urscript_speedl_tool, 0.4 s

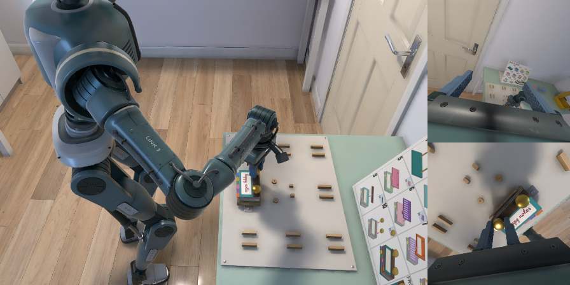R 114 853 686, 0 100 1, -61 1 -79, 23. L 9 353 1074, 86 36 -36, -27 -27 -92, 110. Base. Camera 915, -1 73 68, 100 1 0

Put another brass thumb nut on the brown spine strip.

speedl(in_tool([0.001, 0.001, 0.000, 0.00, 0.00, 2.00]), a=5) # right
rq_move(214) # right
speedl(in_tool([0.000, 0.000, 0.000, 0.00, 0.00, 0.00]), a=5) # left
rq_move(0) # left
set_base([0.000, 0.000, 0.000])
